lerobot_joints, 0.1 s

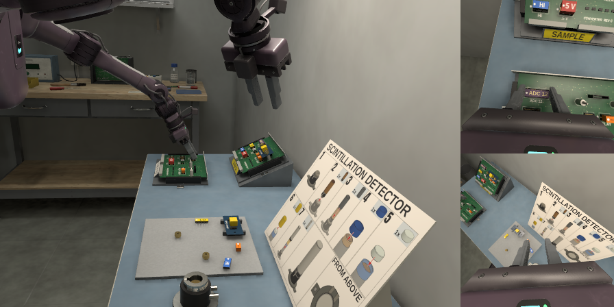R joints 99 62 -83 104 -74 1 -77, 564 -233 1193, 43 26 -86, 52 -86 0, 31. L joints 61 48 -94 41 -29 15 -104, 635 469 847, 48 -13 -87, -26 -97 0, 49. Torso joints 844. Base. Camera 226 -865 1321, 37 87 -32, 93 -38 4
{"right_j1.pos": 98.7, "right_j2.pos": 61.8, "right_j3.pos": -83.0, "right_j4.pos": 104.4, "right_j5.pos": -73.8, "right_j6.pos": 0.9, "right_j7.pos": -77.1, "right_grip.pos": 28, "left_j1.pos": 61.0, "left_j2.pos": 47.7, "left_j3.pos": -94.0, "left_j4.pos": 40.8, "left_j5.pos": -29.4, "left_j6.pos": 14.7, "left_j7.pos": -104.0, "left_grip.pos": 45, "t1.pos": 844.1, "forward.pos": 0.0, "left.pos": 0.0, "turn_left.pos": 0.0}

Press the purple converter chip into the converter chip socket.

{"right_j1.pos": 98.7, "right_j2.pos": 60.7, "right_j3.pos": -83.2, "right_j4.pos": 103.2, "right_j5.pos": -73.9, "right_j6.pos": 0.9, "right_j7.pos": -77.3, "right_grip.pos": 28, "left_j1.pos": 59.7, "left_j2.pos": 43.5, "left_j3.pos": -94.9, "left_j4.pos": 34.3, "left_j5.pos": -28.7, "left_j6.pos": 17.2, "left_j7.pos": -104.4, "left_grip.pos": 36, "t1.pos": 843.0, "forward.pos": 0.0, "left.pos": 0.0, "turn_left.pos": 0.0}
